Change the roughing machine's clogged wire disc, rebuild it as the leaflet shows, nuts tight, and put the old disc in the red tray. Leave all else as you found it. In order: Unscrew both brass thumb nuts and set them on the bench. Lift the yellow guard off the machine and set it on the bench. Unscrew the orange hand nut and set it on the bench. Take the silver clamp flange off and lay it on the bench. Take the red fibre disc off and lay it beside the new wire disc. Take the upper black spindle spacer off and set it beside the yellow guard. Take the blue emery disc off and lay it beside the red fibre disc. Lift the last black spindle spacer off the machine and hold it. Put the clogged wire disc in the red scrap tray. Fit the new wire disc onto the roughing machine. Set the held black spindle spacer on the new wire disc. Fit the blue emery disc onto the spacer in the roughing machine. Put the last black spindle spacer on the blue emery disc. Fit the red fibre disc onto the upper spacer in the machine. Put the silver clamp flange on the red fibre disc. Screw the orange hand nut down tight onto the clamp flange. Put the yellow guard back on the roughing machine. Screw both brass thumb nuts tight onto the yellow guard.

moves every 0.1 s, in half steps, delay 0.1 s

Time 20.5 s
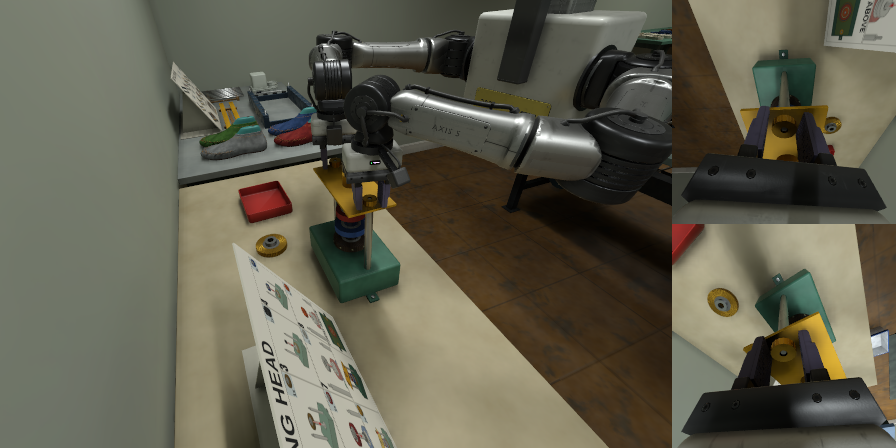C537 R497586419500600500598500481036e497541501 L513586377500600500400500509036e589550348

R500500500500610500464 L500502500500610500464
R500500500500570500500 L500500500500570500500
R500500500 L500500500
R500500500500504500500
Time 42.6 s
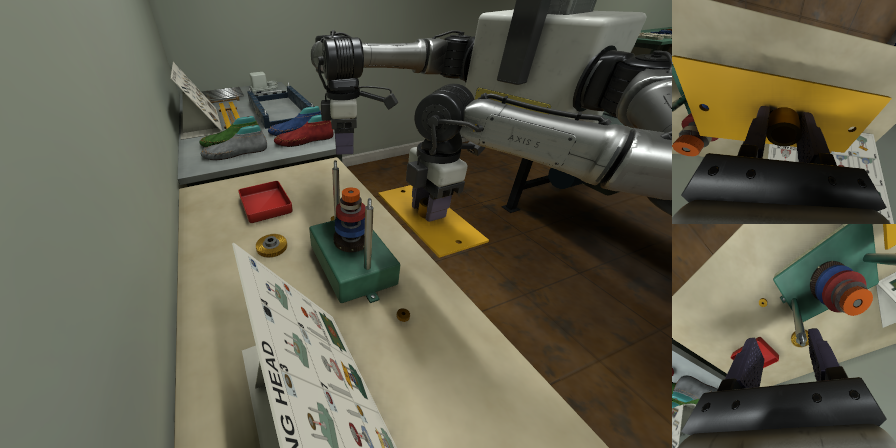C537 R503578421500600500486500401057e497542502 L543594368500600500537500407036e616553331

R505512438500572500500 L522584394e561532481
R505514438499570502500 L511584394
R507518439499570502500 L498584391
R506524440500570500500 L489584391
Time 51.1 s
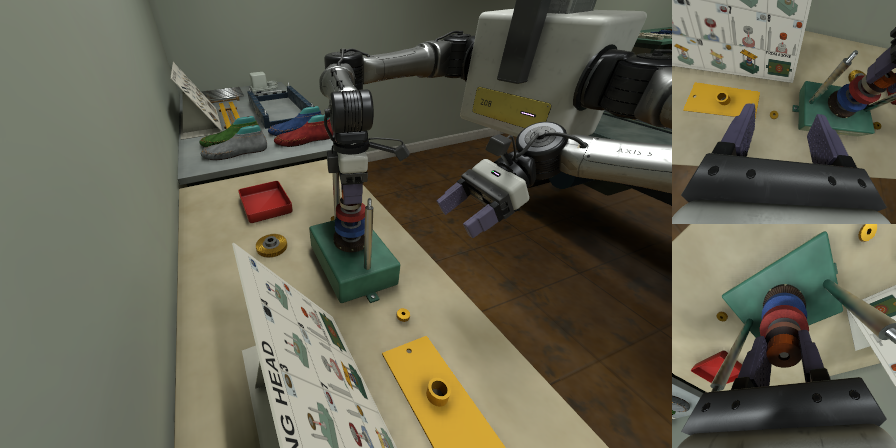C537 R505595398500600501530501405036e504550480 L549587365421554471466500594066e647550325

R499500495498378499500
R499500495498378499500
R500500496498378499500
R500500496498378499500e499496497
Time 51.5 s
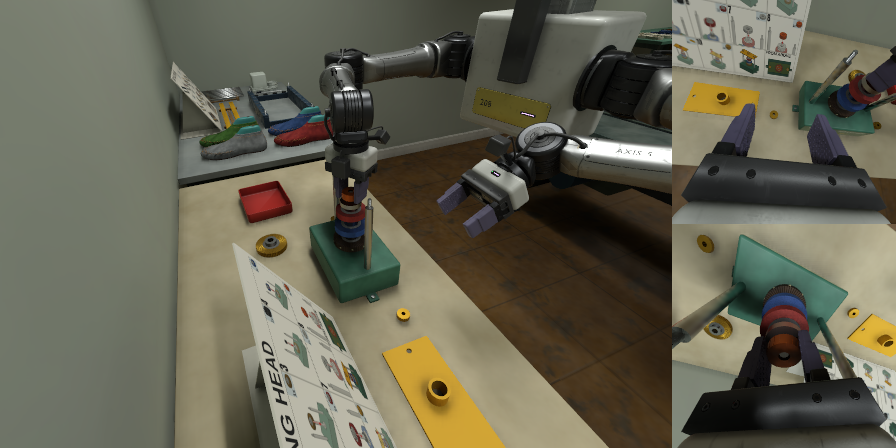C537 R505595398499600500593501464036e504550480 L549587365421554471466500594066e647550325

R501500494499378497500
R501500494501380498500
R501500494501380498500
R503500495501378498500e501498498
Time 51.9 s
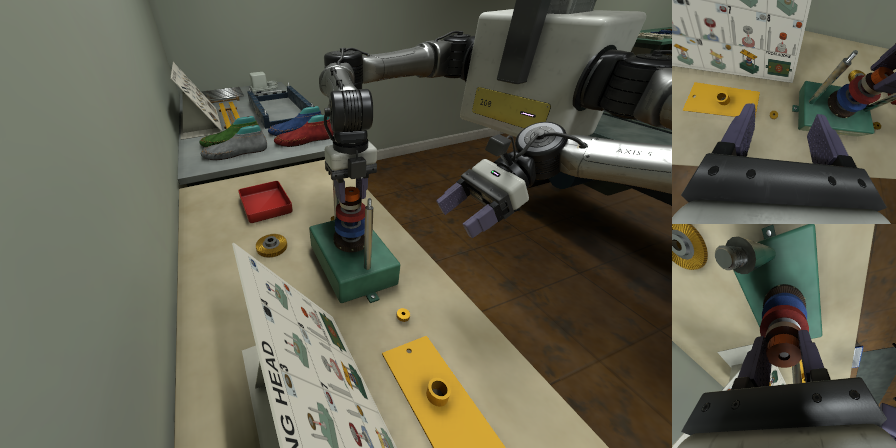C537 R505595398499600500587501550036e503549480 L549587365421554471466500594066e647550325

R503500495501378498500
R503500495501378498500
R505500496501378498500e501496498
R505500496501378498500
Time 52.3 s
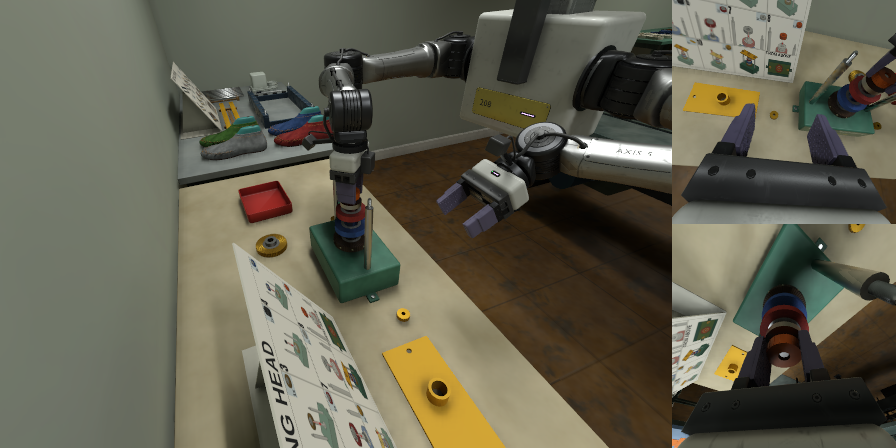C537 R505595398499600500515500599036e503549480 L549587365421554471466500594066e647550325

R505500496501378498500
R504500498500378500500
R504500498500380500500e500496496
R504500498502380501500
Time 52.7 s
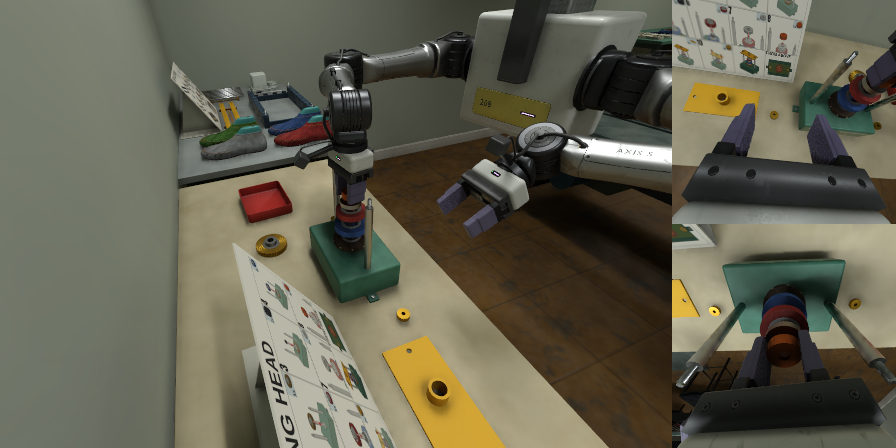C537 R505595398500600499432500574036e504549480 L549587365421554471466500594066e647550325

R503500499502388501512
R503500499502428501500
hold
hold
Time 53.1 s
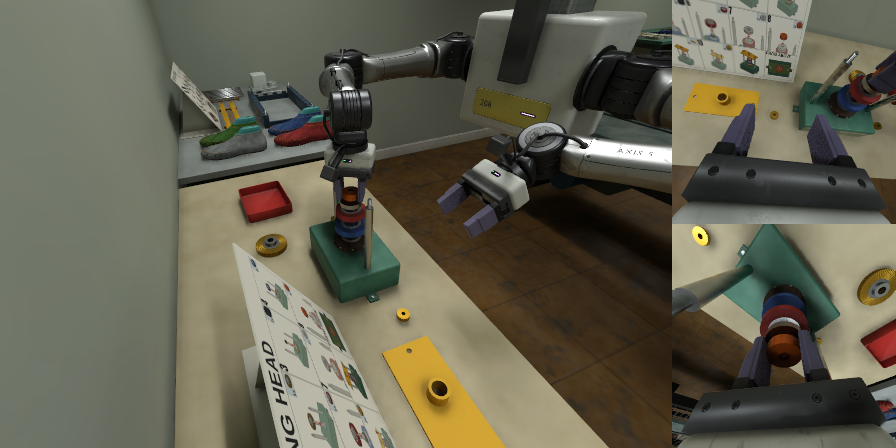C537 R505595398500600500402500518037e504549480 L549587365421554471466500594066e647550325

R500500500500500500500
R500500500
R500500500500508500500
R500500500500550500500e499492497
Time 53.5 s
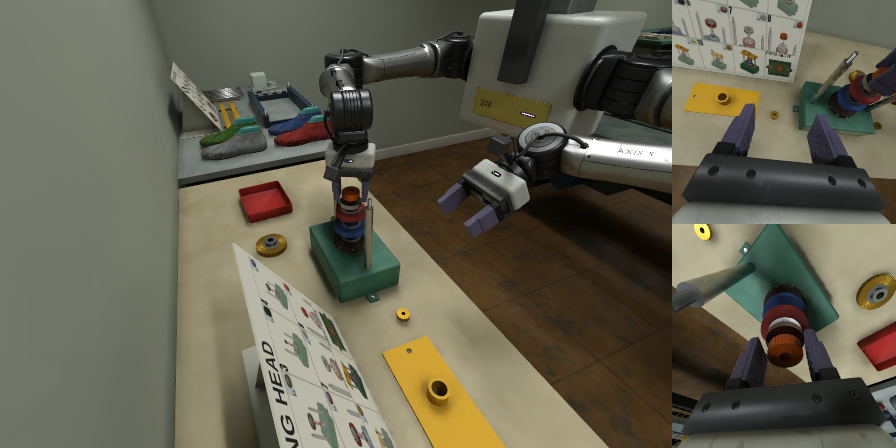C537 R505595398500600500402500518048e504549480 L549587365421554471466500594066e647550325

R500500500500594500500
R500500500500614500500
R500500500500618500500
R500500500500620500500e499496497
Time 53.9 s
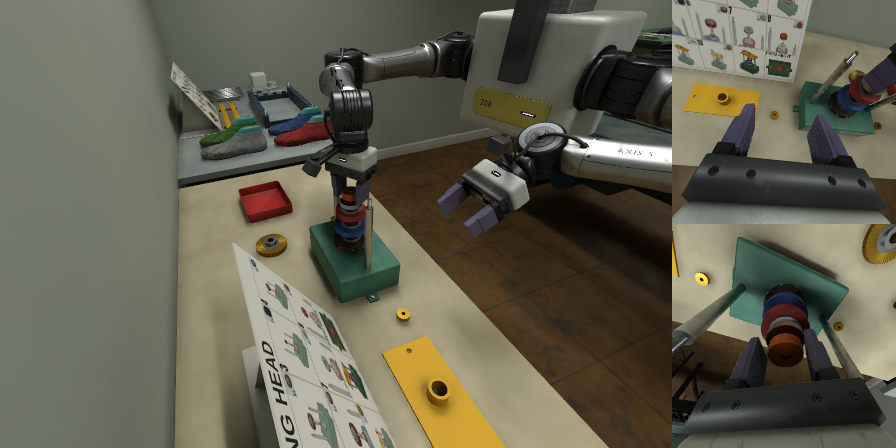C537 R505595398500600500427500569048e504549480 L549587365421554471466500594066e647550325

R500500500500620500500
R500500500500618500500
R500500500500618500500
R500500500500620500500e499494497
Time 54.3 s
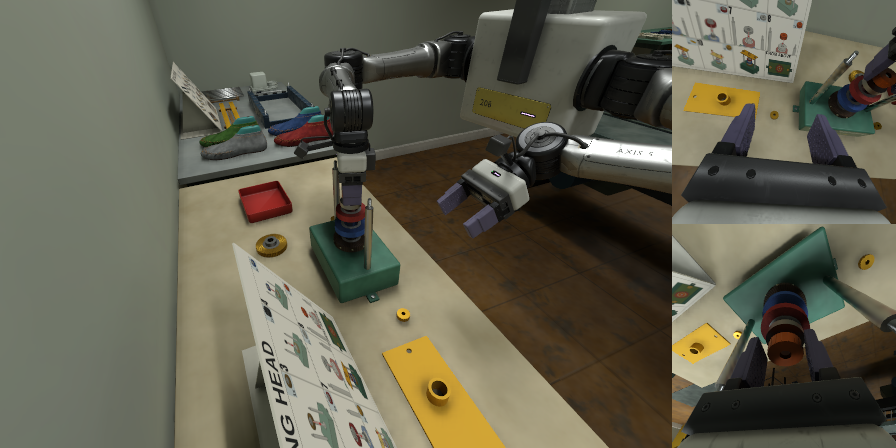C537 R505595398500600500519500598048e504550480 L549587365421554471466500594066e647550325

R500500500500620500500
R500500500500618500500
R500500500501618498500
R500500500500620500500e500498496
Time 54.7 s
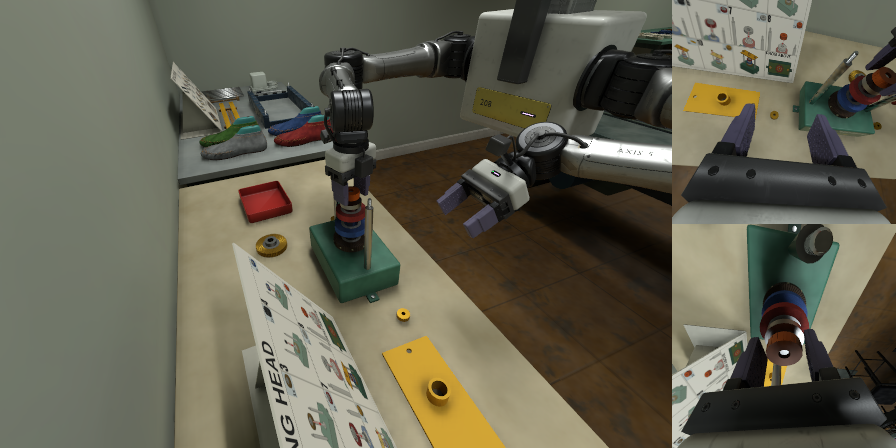C537 R505595398500600500583500556048e504549480 L549587365421554471466500594066e647550325

R500500500500620500500
R500500500500618500500
R500500500500618500500e500500500
R500500500500620500500
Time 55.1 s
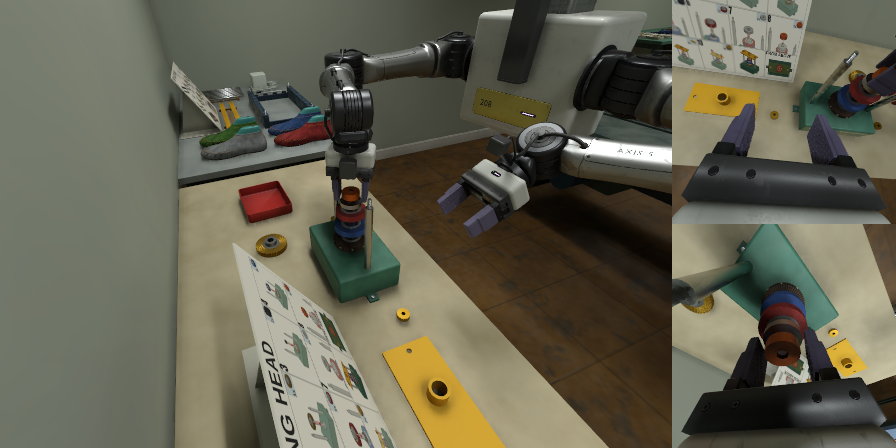C537 R505595398500600500592500460048e504549479 L549587365421554471466500594066e647550325

R500500500500618500500e499494502
R500500500500618500500
R500498500500620500500
R500500500500620500500
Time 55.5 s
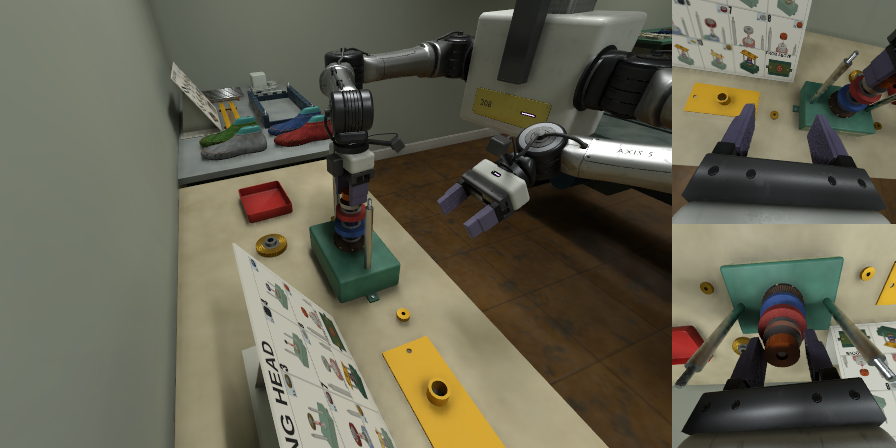C537 R505595398500600500526500404048e504549479 L549587365421554471466500594066e647550325

R500500500500612500460e499498502
R500500500500570500460
R499500502500524500460
R500500500
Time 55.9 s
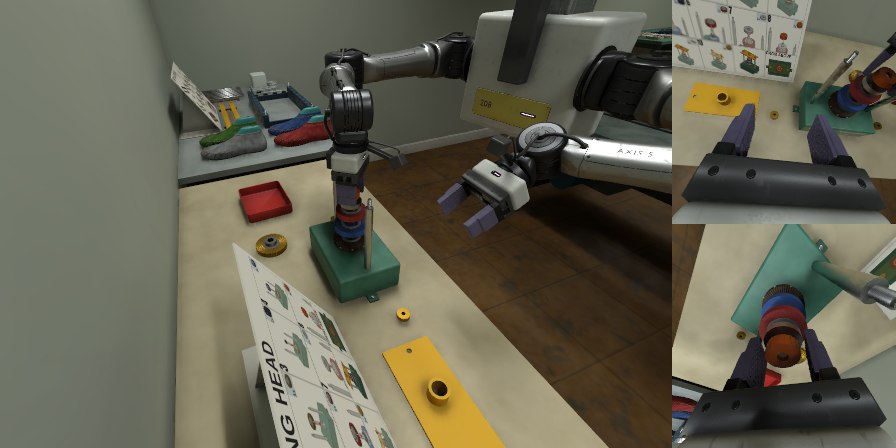C537 R505595398500600500464500407048e504549479 L549587365421554471466500594066e647550325

hold
R500500500500500500460
R499500497
hold
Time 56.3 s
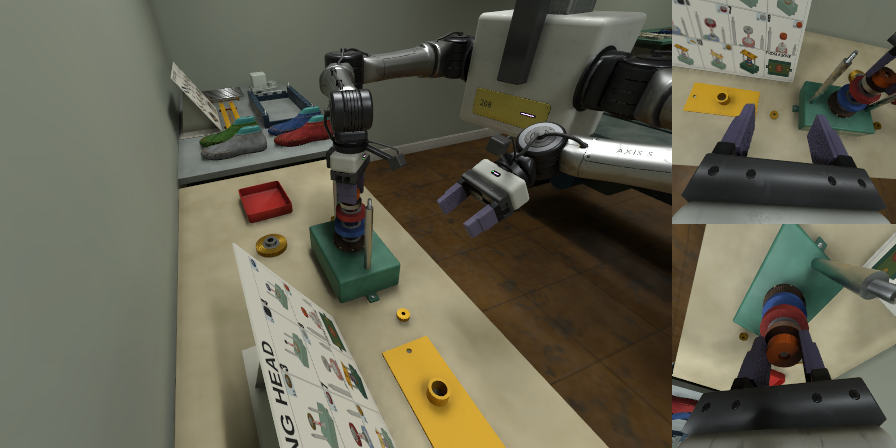C537 R505595398500600501463501407037e504549479 L549587365421554471466500594066e647550325

hold
hold
R499500497498450499500
R499500497498400499500
R499500497499382502500e500498500
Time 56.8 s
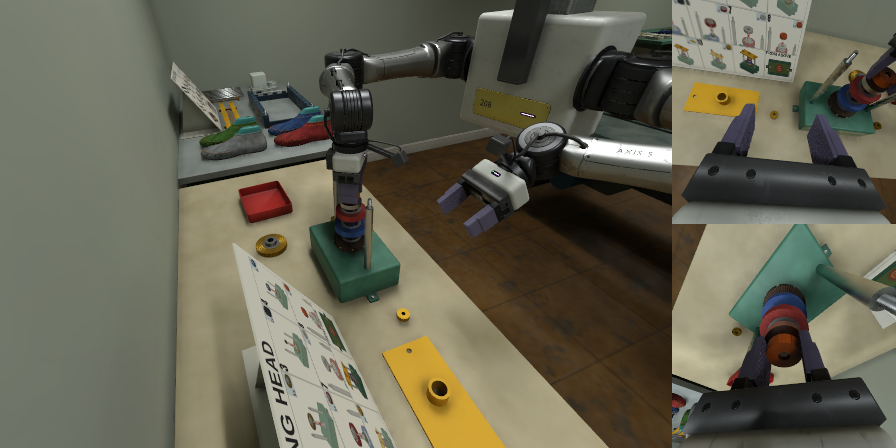C537 R505595398500600501497501400037e504549479 L549587365421554471466500594066e647550325

R499500497498380499500
R499500497498378499500
R500500496498380499500e500498500
R500500496498380499500
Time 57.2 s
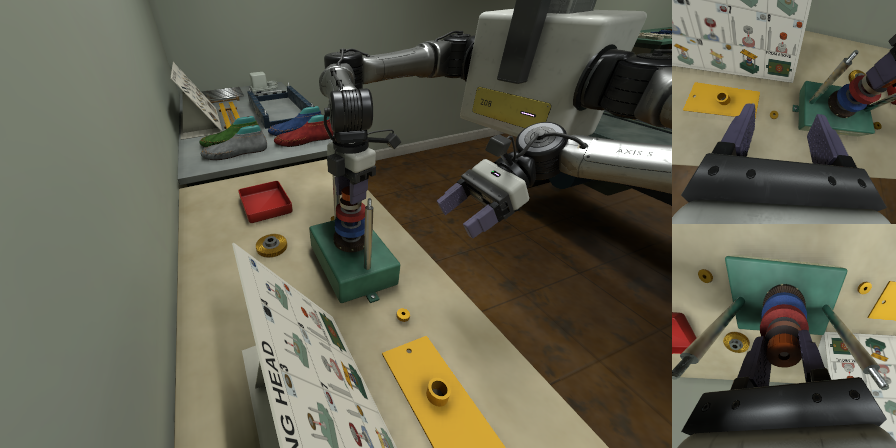C537 R505595398500600501569500427037e504549480 L549587365421554471466500594066e647550325

R500500496498378499500
R500500496498378499500e498496499
R500500496498380499500
R501500494498378499500
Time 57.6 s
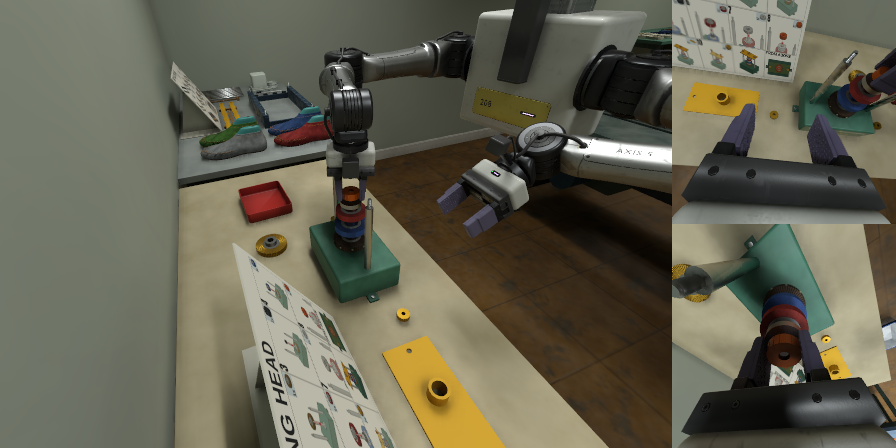C537 R505595398500600500600500507037e504549480 L549587365421554471466500594066e647550325

R503500495498378499500
R503500495498378499500e499498497
R503500495501378498500
R503500495501378498500
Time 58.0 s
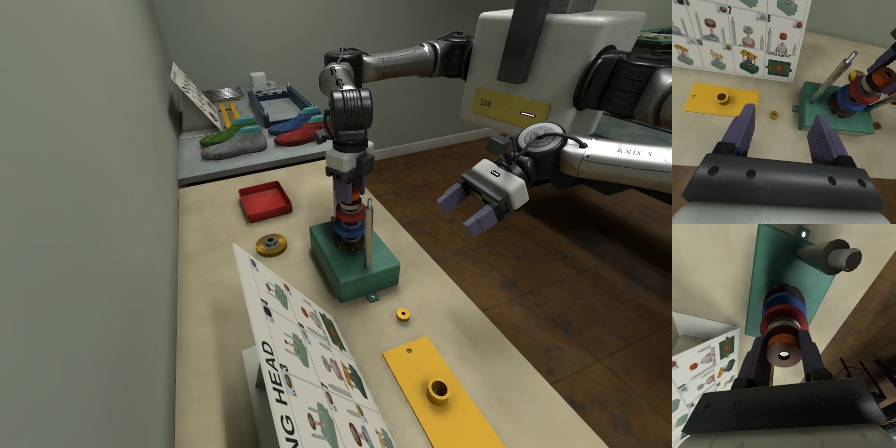C537 R505595398499600500547500588037e504549480 L549587365421554471466500594066e647550325

R503500495501378498500
R504500498501380498500e499496497
R504500498501380498500
R504500498501378498500
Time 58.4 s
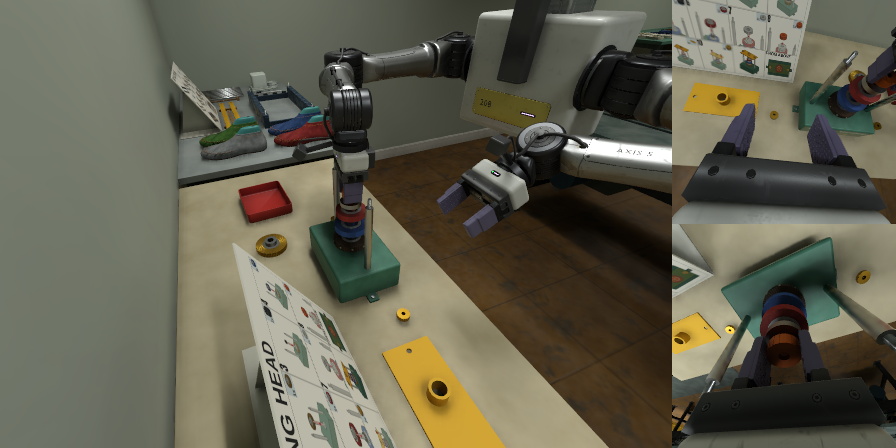C537 R505595398500600500461500592037e503549480 L549587365421554471466500594066e647550325

R504500498500378500500
R504500498500378500500e500496496
R504500498500386500512
R503500499500428500500
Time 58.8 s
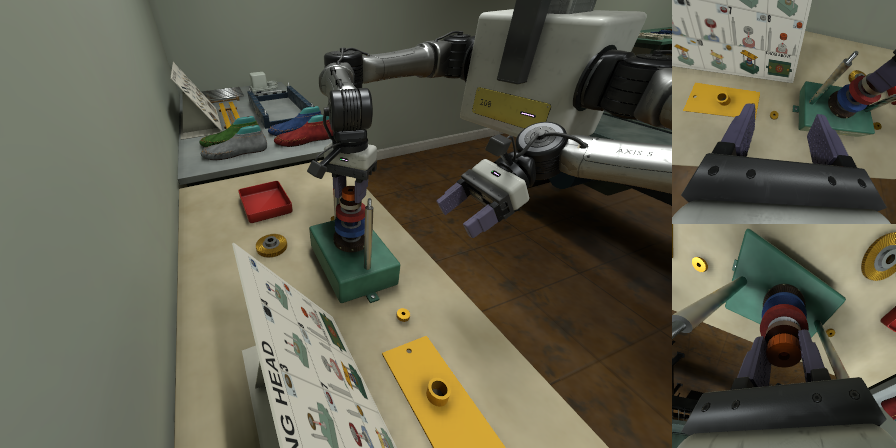C537 R505594398500600500404500528037e504549480 L549587365421554471466500594066e647550325

hold
hold
hold
hold
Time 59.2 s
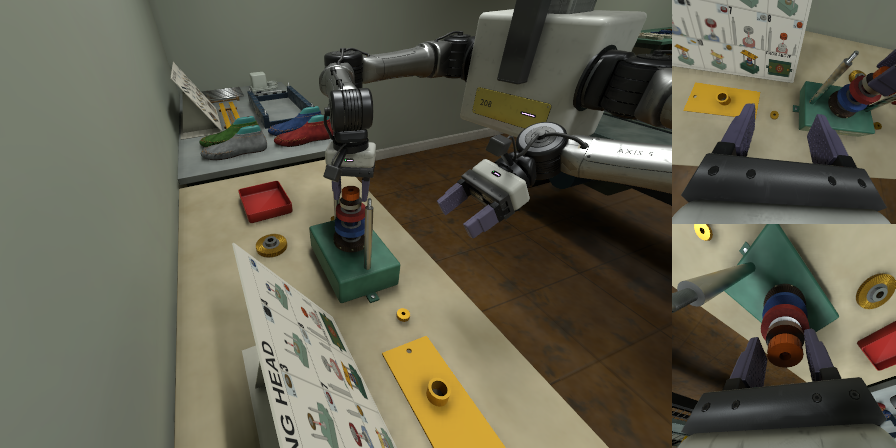C537 R505595398500600500402500518049e504549480 L549587365421554471466500594066e647550325

R498500499500508500500
R500500500500548500500
R500500500500594500500e499496497
R500500500500614500500
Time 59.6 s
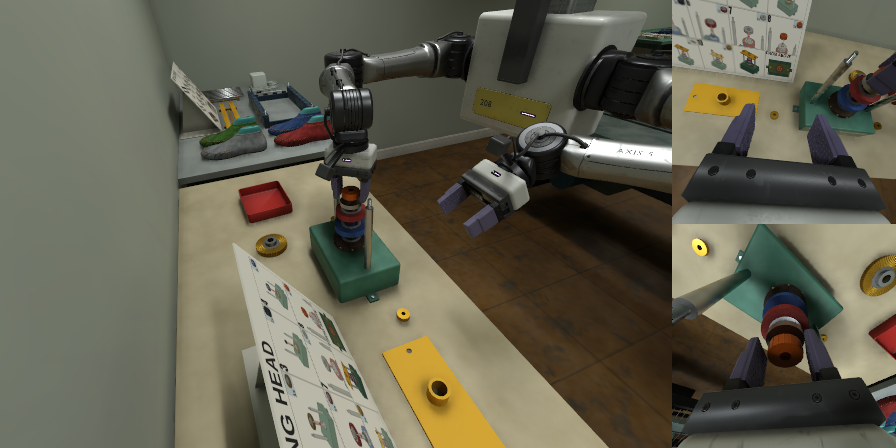C537 R505595398500600500409500541049e504549480 L549587365421554471466500594066e647550325

R500500500500618500500
R500500500500618500500e499498497
R500500500500620500500
R500500500500620500500
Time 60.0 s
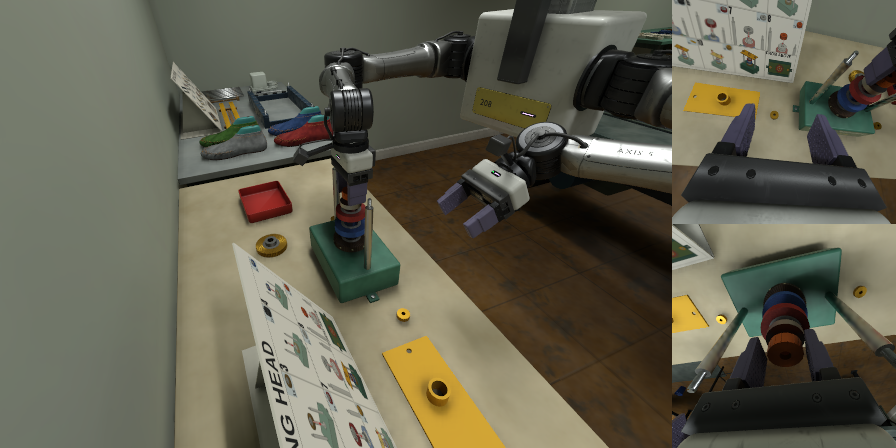C537 R505594398500600500475500597049e504549480 L549587365421554471466500594066e647550325

R500502500501618498500e500500500
R500500500500618500500
R500498500500618500500
R500500500500620500500e499498502
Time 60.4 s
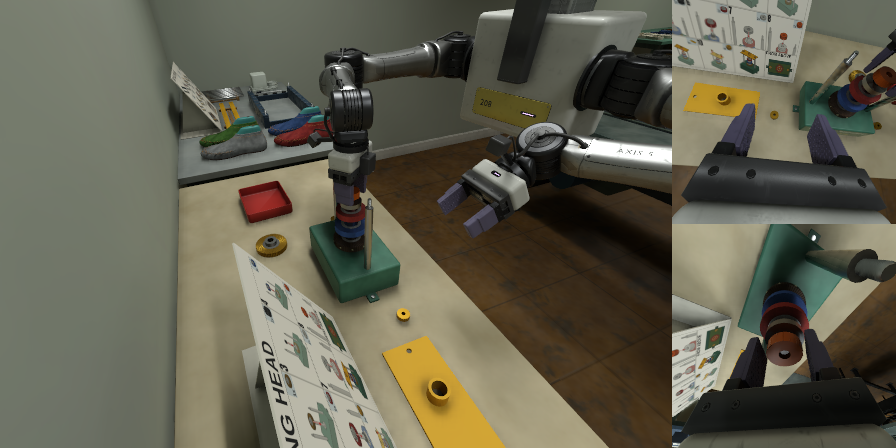C537 R505595398500600500560500580049e504549480 L549587365421554471466500594066e647550325

R500500500500620500500
R500500500500618500500
R500500500500618500500e499498497
R500500500500618500500
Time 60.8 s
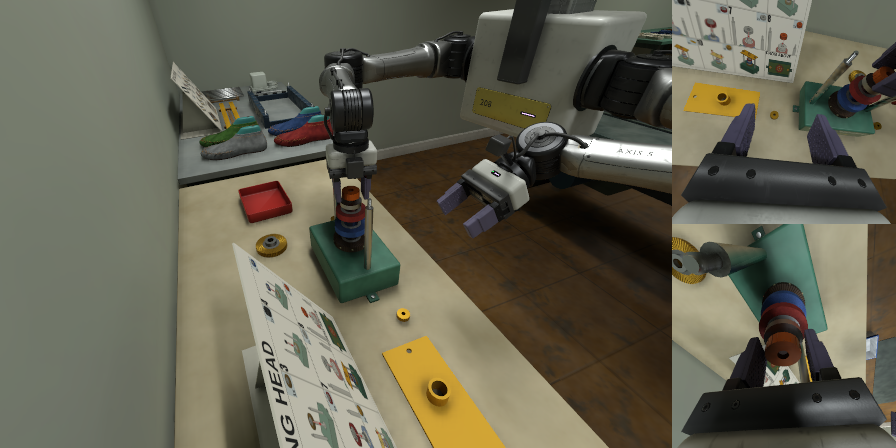C537 R505595398500600500600500493049e504549480 L549587365421554471466500594066e647550325

R500500500500620500500
R500502500500620500500e500500500
R500500500500620500500
R500498500500618500500
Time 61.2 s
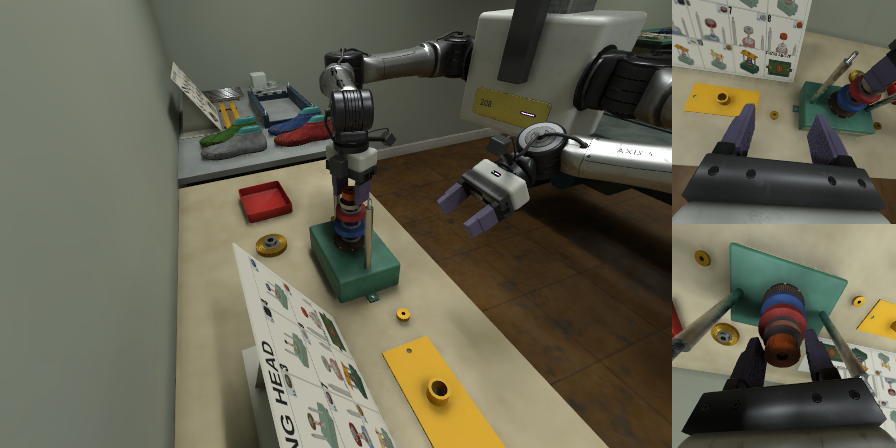C537 R505595398499600500565500424049e504549479 L549587365421554471466500594066e647550325

R500500500500618500500e500502500
R500500500500620500500
R500500500500620500500e499496502
R500500500500618500500
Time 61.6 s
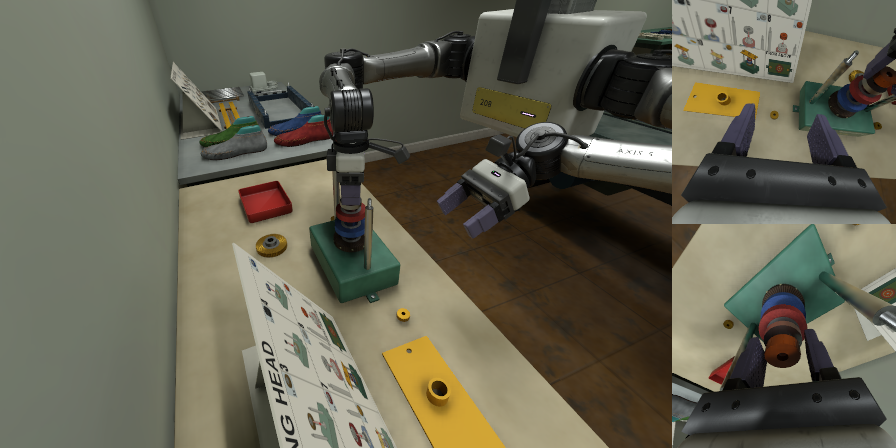C537 R505595398500600500481500402049e504549479 L549587365421554471466500594066e647550325

R500500500500610500460
R500500500500570500460
R500500500500526500460
hold
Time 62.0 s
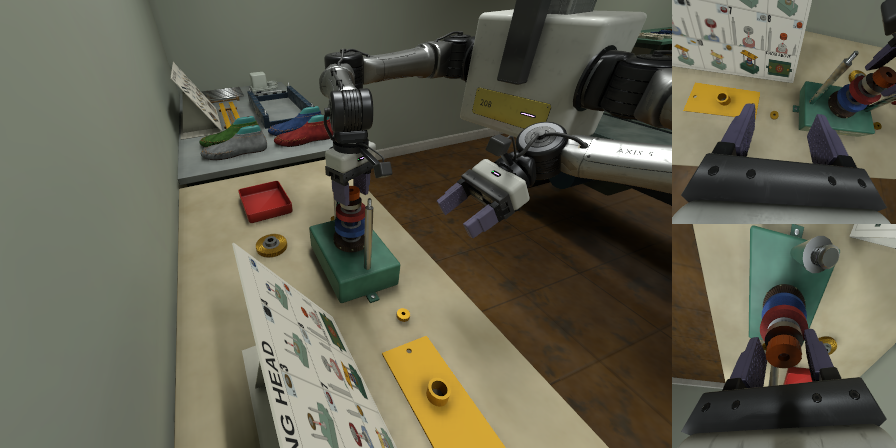C537 R505595398500600500426500433047e504549479 L549587365421554471466500594066e647550325

R500500500500498500460
R500500500500498500462
hold
hold
R498500499500450500500e500494500
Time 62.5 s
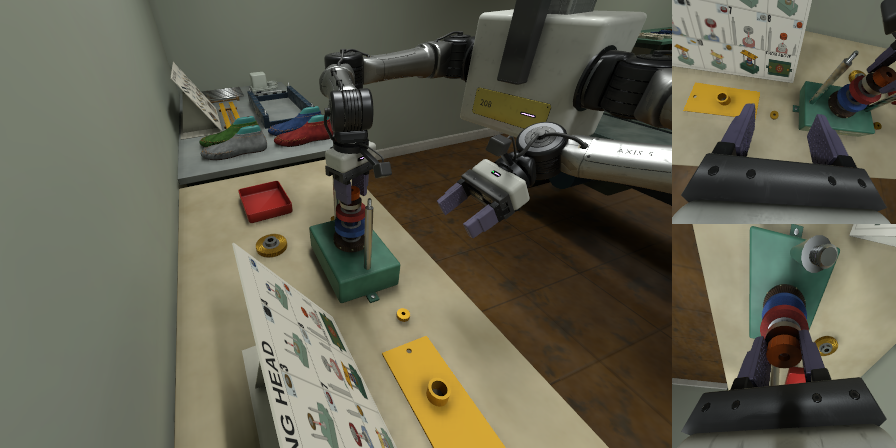C537 R505595398500600500426500432037e504549479 L549587365421554471466500594066e647550325

R498500499500400500500
R498500499500382500500
R498500499498382499500e497496501
R497500498498380499500
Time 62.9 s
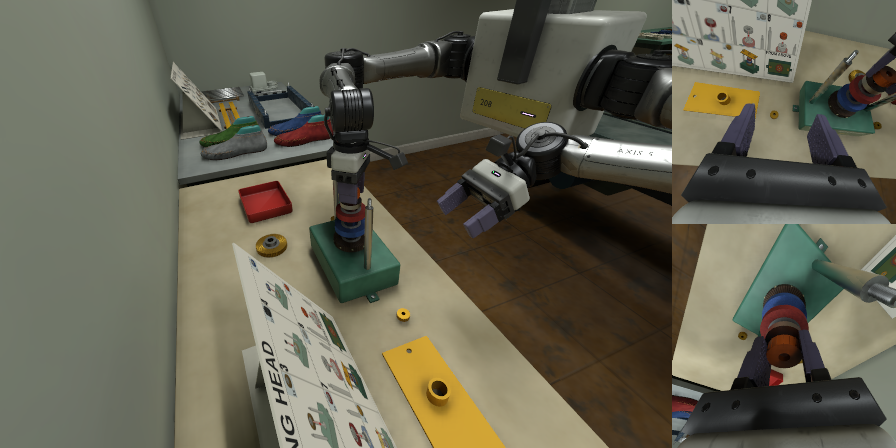C537 R505595398500600501486501401037e504549480 L549587365421554471466500594066e647550325

R498500496500380500500
R498500496498380499500
R498500496498380499500e499500502
R499500495500380500500
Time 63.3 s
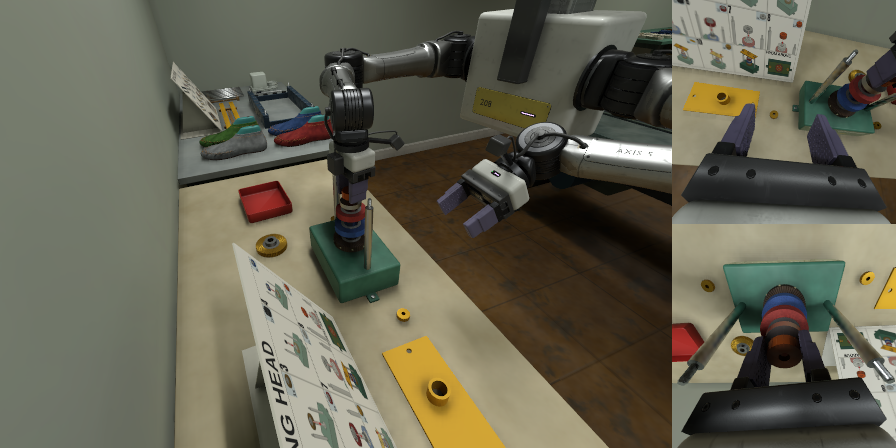C537 R505594398500600500569500427037e504549480 L549587365421554471466500594066e647550325

R499500495498380499500
R500500493498380499500e499498497
R500500493498380499500
R501500494498378499500
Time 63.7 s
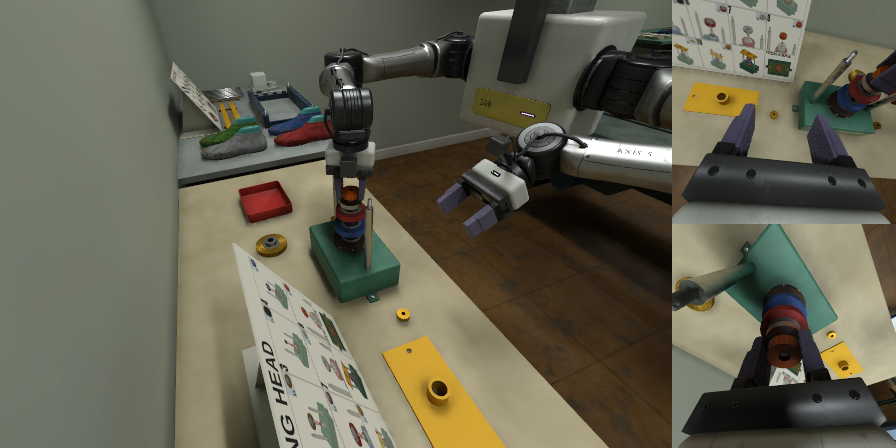C537 R505594399500600500600500496037e503549480 L549587365421554471466500594066e647550325

R502500492500378500500
R504500493500380500500e501498498
R504500493501380498500e502494497
R506500494501378498500e502496497
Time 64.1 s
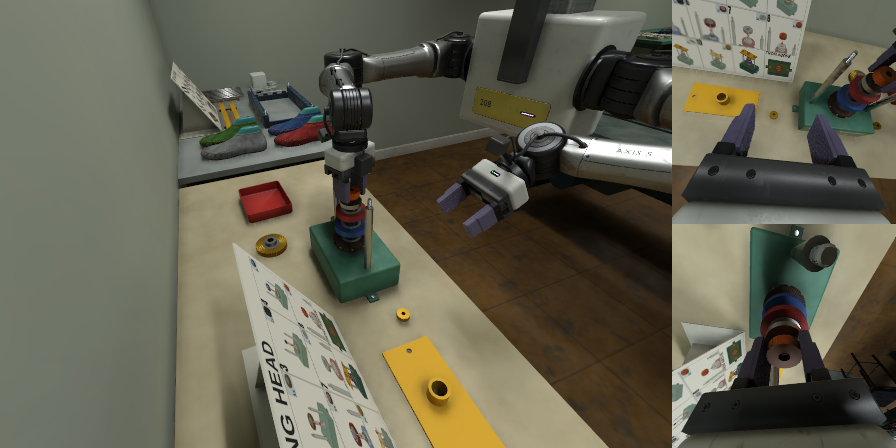C537 R505594398499600500566500576037e503549480 L549587365421554471466500594066e647550325

R506500494501378498500e502500497
R505500496501378498500e502500497
R507500497501380498500
R507500497501380498500
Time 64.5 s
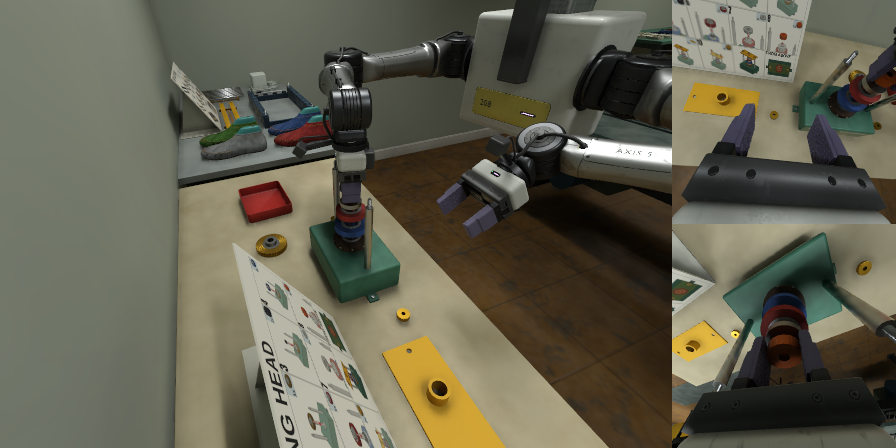C537 R504594398499600500481500598037e504548480 L549587365421554471466500594066e647550325

R505500499501378498500e500498496
R505500499500378500500
R504500500500388500511
R504500500502430501500
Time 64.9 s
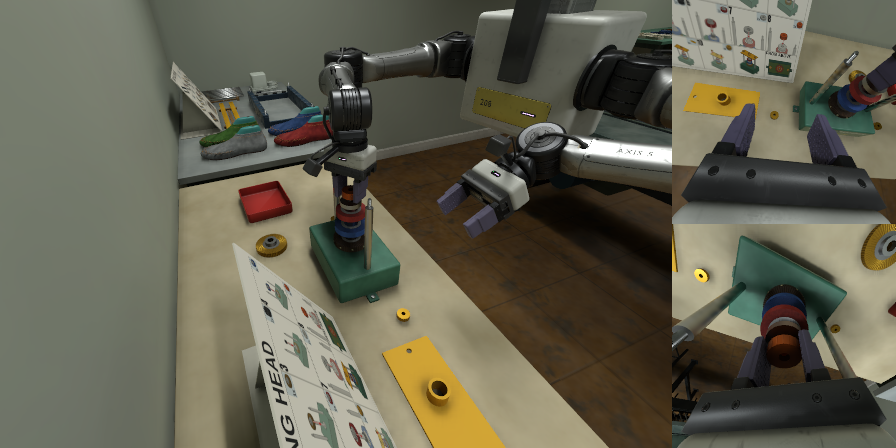C537 R505594398500600499407500537037e504549480 L549587364421554471466500594066e647550325

R503500499502474501500
hold
R500500500
R500500500500500500500
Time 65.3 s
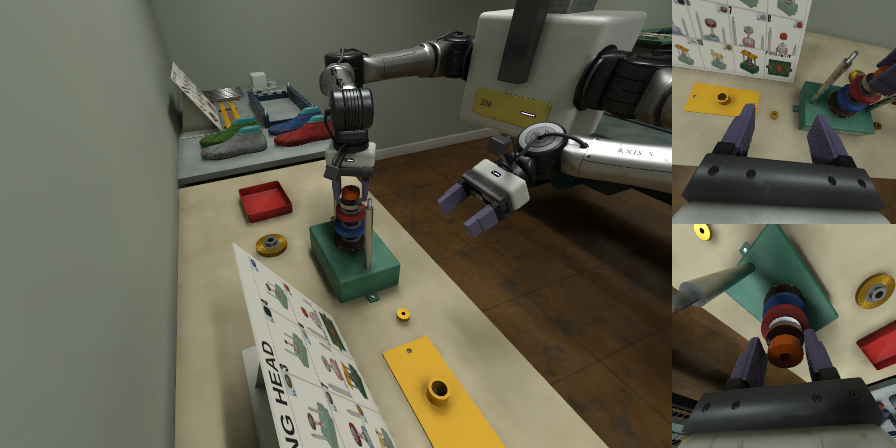C537 R505594398500600500402500517048e504549479 L549587365421554471466500594066e647550325

R500500500500508500500
R500500500500550500500e499496502
R500500500500594500500
R500500500500614500500
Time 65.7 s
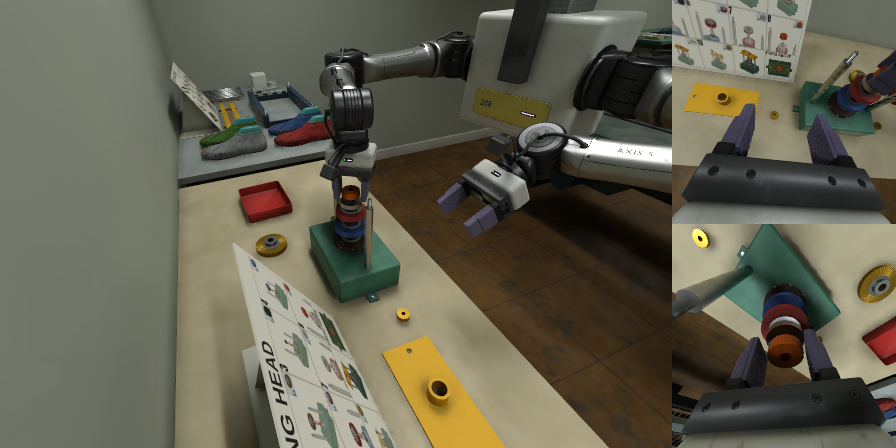C537 R505594398500600500409500542048e504549479 L549587365421554471466500594066e647550325

R500500500500618500500e499498502
R500500500500618500500
R500500500500620500500
R500500500500620500500e499498502
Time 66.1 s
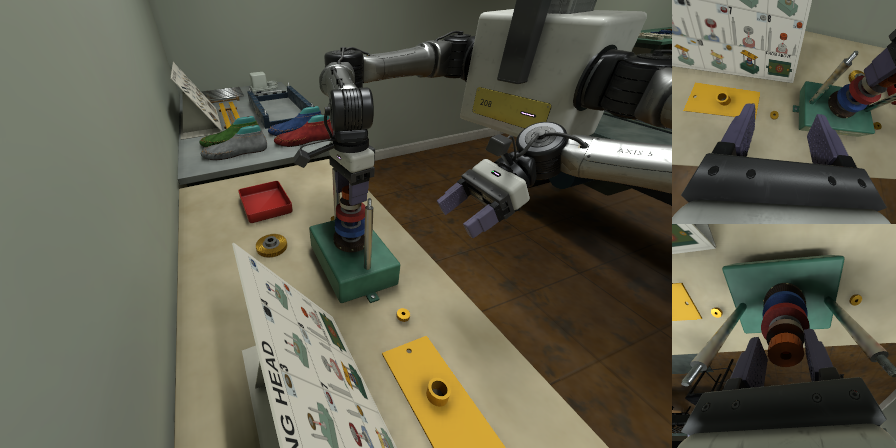C537 R505594398500600500464500593048e504549479 L549587365421554471466500594066e647550325

R500500500500618500500
R500500500500618500500
R500500500500620500500e499500502
R500500500500620500500
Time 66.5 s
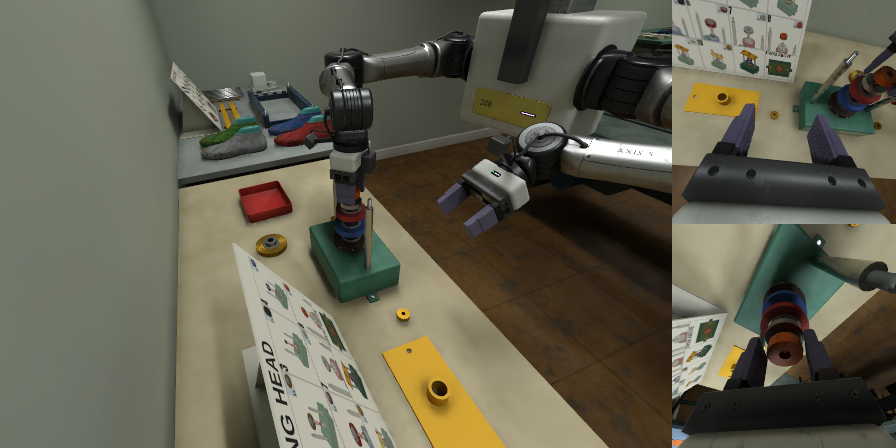C537 R505594398500600500550500587048e504549479 L549587365421554471466500594066e647550325

R500500500500618500500
R500500500500618500500e498496499
R500500500500620500500
R500500500500620500500
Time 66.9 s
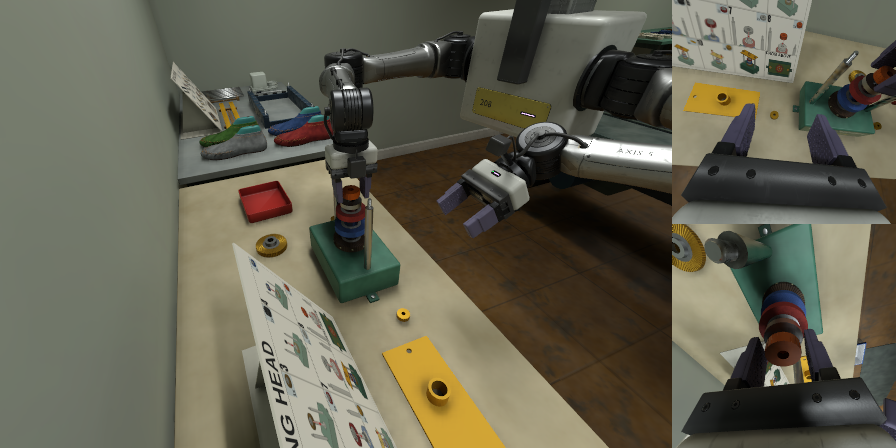C537 R505594398500600500600500504048e504548479 L549587365421554471466500594066e647550325

R500500500500618500500e499500502
R500500500500618500500
R500500500500618500500
R500500500500620500500e499498502
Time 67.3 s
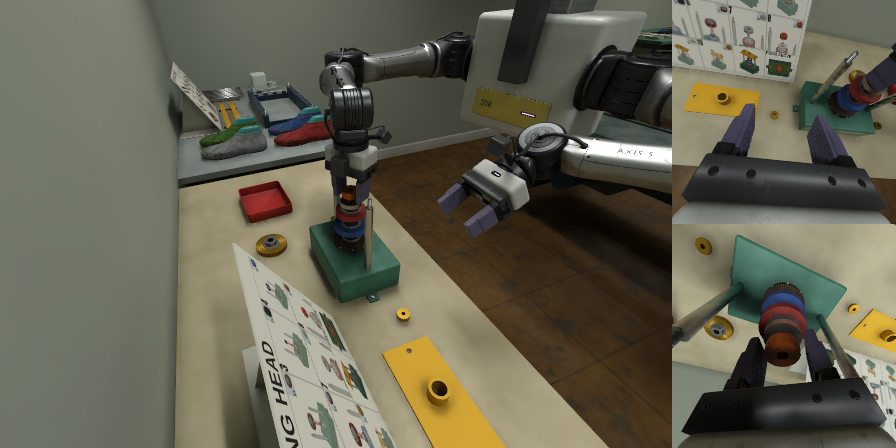C537 R505594398500600500573500432048e504549479 L549587365421554471466500594066e647550325

R500500500500620500500
R500500500500620500500
R500500500500618500500e499498502
R500500500500618500500
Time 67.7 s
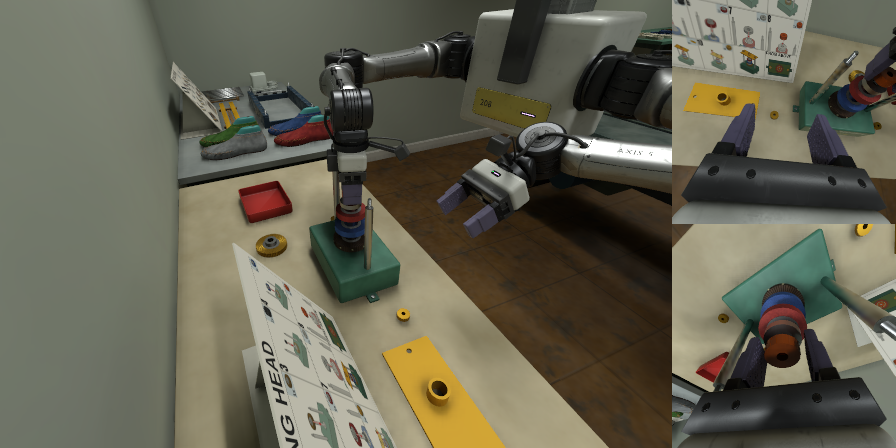C537 R505594398500600500493500400048e504549479 L549587365421554471466500594066e647550325

R500500500500612500460
R500500500500570500460
R500500500500524500460
R500500500
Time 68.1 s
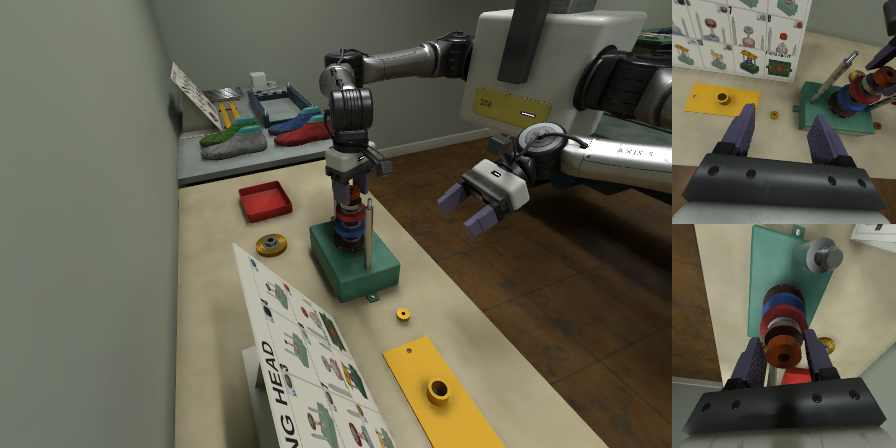C537 R505594398500600500426500432048e504549479 L549587365421554471466500594066e647550325

hold
R500500500500500500460
hold
hold
